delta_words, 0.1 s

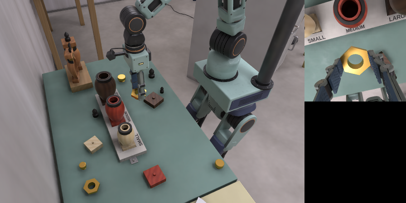R -56 608 677, 1 100 0, -40 1 91, 53. Base. Camera 1673, 0 70 71, 100 0 0

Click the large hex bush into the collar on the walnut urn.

R left 41 up 17 away 27 tipaway 0 close 11
